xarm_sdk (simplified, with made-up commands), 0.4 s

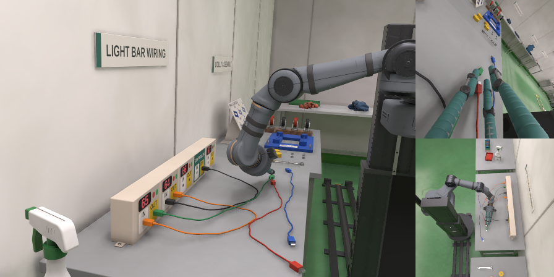R -140 -443 56, -91 16 -39, -38 7 92, 30. Base. Camera 1197 -297 442, -94 -27 -21, -28 96 4
arm.set_servo_cartesian([-140.5, -443.1, 56.1, 112.9, 0.1, -100.0])
arm.set_gripper_position(197)
base.move(0.0, 0.0, 0.0)

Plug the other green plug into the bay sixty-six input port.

arm.set_servo_cartesian([-176.7, -434.0, 38.3, 112.9, 0.1, -100.0])
base.move(0.0, -0.1, 0.0)
